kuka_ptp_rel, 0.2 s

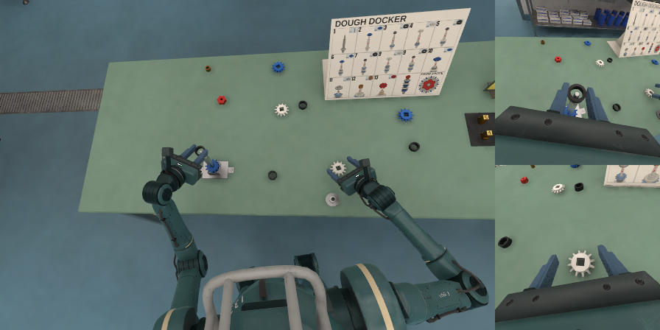R joints -20 55 3 121 -136 39 10, 447 -329 43, 75 24 -61, 30 -95 -1, 75. L joints 33 1 -2 111 31 -93 160, 565 117 222, 66 -51 -55, -62 -79 -2, 32. Torso joints 397. Base. Camera 184 -68 1074, 33 5 -94, -23 -97 -13

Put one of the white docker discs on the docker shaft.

R: PTP_REL {A1 0.02, A2 0.02, A3 0.05, A4 0.11, A5 -0.04, A6 0.13, A7 0.08}
L: PTP_REL {A1 -3.44, A2 -1.12, A3 0.83, A4 -0.36, A5 -0.86, A6 2.68, A7 -2.92}
L: GRIP(0.0)
